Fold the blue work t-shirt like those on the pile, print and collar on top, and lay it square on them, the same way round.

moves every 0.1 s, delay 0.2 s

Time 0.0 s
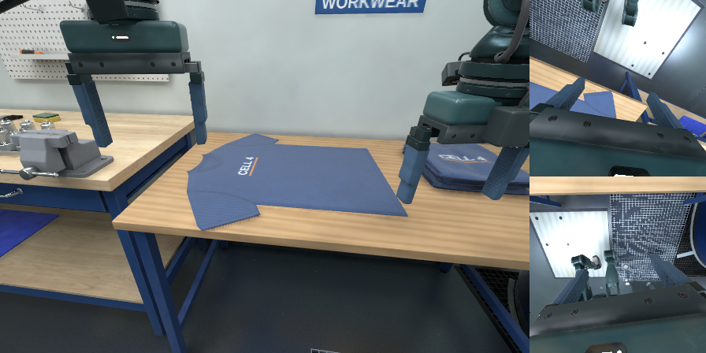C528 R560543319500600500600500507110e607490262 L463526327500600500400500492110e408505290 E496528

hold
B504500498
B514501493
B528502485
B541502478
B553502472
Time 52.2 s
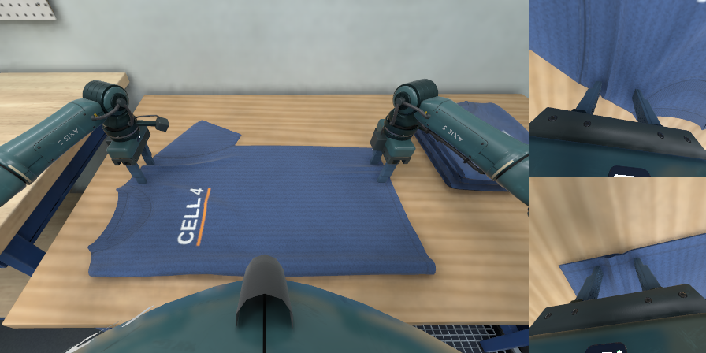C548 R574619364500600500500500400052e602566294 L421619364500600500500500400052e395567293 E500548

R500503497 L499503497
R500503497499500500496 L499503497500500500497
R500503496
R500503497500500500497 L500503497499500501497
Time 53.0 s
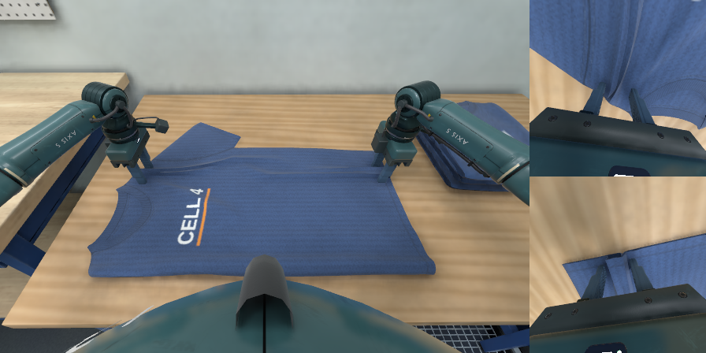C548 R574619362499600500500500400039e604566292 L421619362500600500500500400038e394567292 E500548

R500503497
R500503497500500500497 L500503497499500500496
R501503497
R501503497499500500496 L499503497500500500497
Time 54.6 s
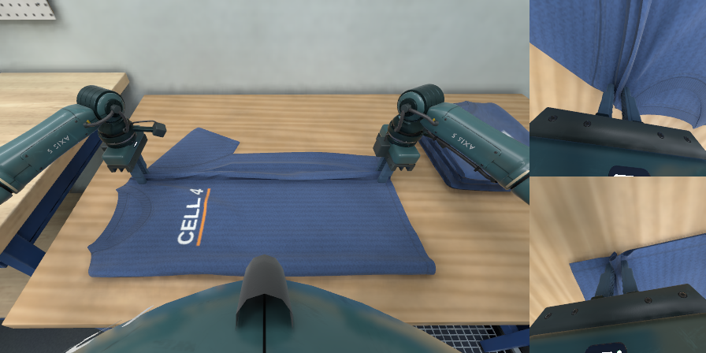C548 R574619358499600501500501400011e606566290 L421619358500600500500500400012e391567289 E500548

R501503496
R500503497 L499503497
hold
hold
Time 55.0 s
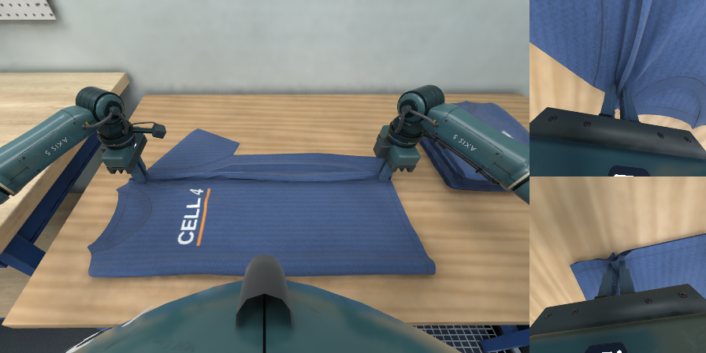C548 R574619358500600500500500400008e607566289 L421619358500600501500501400009e391567289 E500548

hold
R501503498499500500497 L500503499499500500497
L500503498
hold
hold
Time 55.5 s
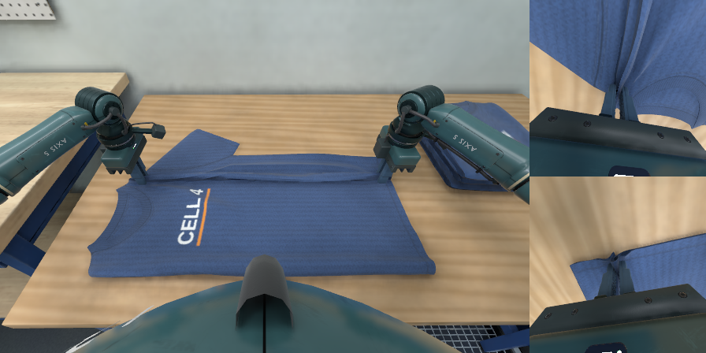C548 R574619357500600500500500400005e607566289 L421619357500600501500501400007e390567288 E500548

hold
hold
R500503499500500500490
hold
hold
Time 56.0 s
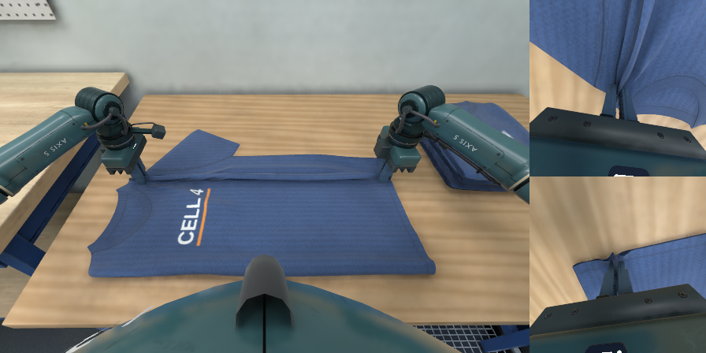C548 R574619357500600500500500400004e607566289 L421619357500600501499501400007e390567288 E500548

hold
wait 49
R501497497 L499497497
R501491495 L499491495
R501486494 L500486495
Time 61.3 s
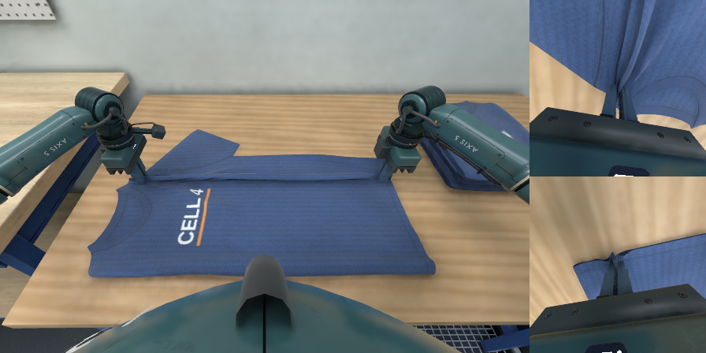C548 R574619357499600501500501400004e607566289 L421619357500600500499500400007e390567288 E500548

R500485494 L500485494
R500485493 L499485493
R500485493 L500485493
R501484492 L500484492
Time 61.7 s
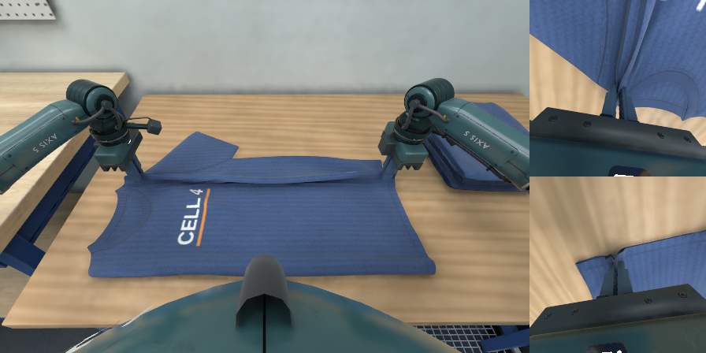C548 R574613354500600500500500400004e609565288 L420613354500600500500500400007e388566287 E500548

R501484491 L500484491
R500484490 L500484490
R500484488 L500484489
R500483487 L499483487
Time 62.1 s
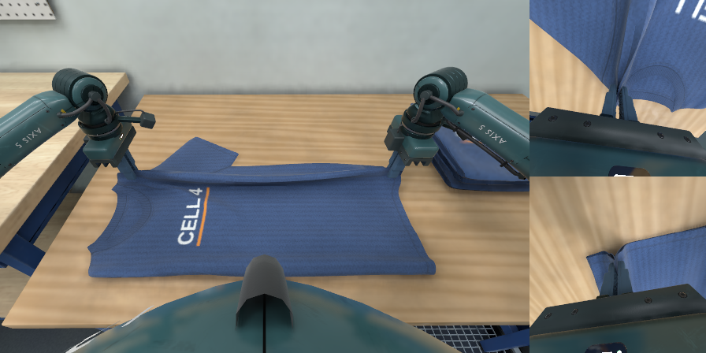C548 R575606350500600500500500400004e612562286 L421606350501600500500500400007e385563285 E500548

R501482485 L500483485
R501482484 L500482484
R501483483 L499482483e490488492
R500483484e510488493 L499482483e490487492
